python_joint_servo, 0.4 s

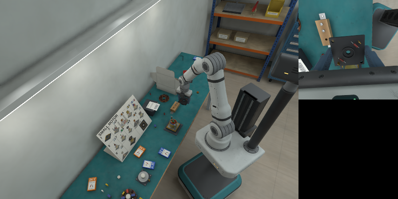R joints 94 19 128 -1 33 62, 33 -398 171, -1 0 -100, -42 91 0, 71. Torso joints 545. Base. Camera 652 353 1273, -26 -62 -74, -86 50 -11
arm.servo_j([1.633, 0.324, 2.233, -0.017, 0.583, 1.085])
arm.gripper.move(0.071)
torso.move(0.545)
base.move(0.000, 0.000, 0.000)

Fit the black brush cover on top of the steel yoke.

arm.servo_j([1.379, 0.245, 2.330, -0.008, 0.565, 1.309])
arm.gripper.move(0.058)
